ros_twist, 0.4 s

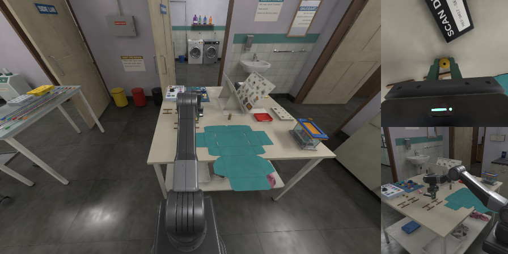R 798 -116 15, 0 0 -100, -20 -98 0, 23. Base. Head -4 40. Camera -82 -6 674, 76 -5 -65, -7 -100 0

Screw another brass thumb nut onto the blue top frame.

twist: {linear: {x: -0.013, y: 0.006, z: 0.100}, angular: {x: 0.00, y: 0.00, z: 0.13}}
gripper: {position: 0.000}
cmd_vel: {linear: {x: 0.000, y: 0.000}, angular: {z: 0.000}}
head: {pan: 0.00, tilt: 0.00}
